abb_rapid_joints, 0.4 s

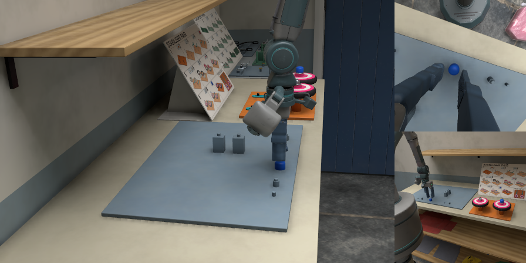R joints 10 50 115 0 14 11, 497 -79 52, 1 0 -100, 35 94 0, 35. Torso joints 320. Base. Camera 818 1022 536, -10 -93 -34, -99 13 -5
MoveAbsJ [9.6,50.2,115.5,0.1,13.8,10.7], vmax, fine, tool0;
g_MoveTo 35.0;
Set_torso [319.8];
Set_base [0.0,0.0,0.0];

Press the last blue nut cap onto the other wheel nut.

MoveAbsJ [10.0,53.6,114.6,1.8,10.9,8.6], vmax, fine, tool0;
Set_base [0.1,0.2,0.0];
